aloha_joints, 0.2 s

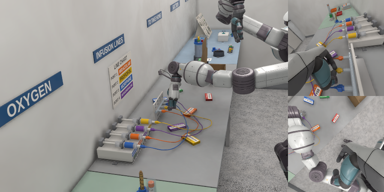R joints 147 47 -75 120 -50 86 6, 498 -9 489, 14 85 -50, -19 -47 -86, 16, tips 24 33 133, 26 83 135, 9 55 93. L joints 112 2 -85 57 55 -106 144, 905 -69 71, 21 -16 -97, -4 -99 15, 0, tips 18 -48 133, 28 -66 136, 9 -56 79. Torso joints 410. Base. Camera 1225 1721 907, -9 -92 -38, -99 12 -7
[1.956, 0.034, -1.485, 1.000, 0.967, -1.854, 2.514, 0.00, 0.018, -0.048, 0.133, 0.028, -0.066, 0.136, 0.009, -0.056, 0.079, 2.573, 0.826, -1.306, 2.088, -0.871, 1.506, 0.099, 0.13, 0.024, 0.033, 0.133, 0.026, 0.083, 0.135, 0.009, 0.055, 0.093, 0.410, 0.000, 0.000, 0.000]

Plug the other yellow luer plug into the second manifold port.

[1.965, -0.011, -1.517, 0.940, 0.931, -1.852, 2.503, 0.00, 0.024, -0.054, 0.131, 0.029, -0.060, 0.133, 0.009, -0.056, 0.079, 2.570, 0.829, -1.307, 2.086, -0.872, 1.507, 0.093, 0.13, 0.024, 0.033, 0.133, 0.026, 0.083, 0.135, 0.009, 0.055, 0.093, 0.410, 0.000, 0.000, 0.000]
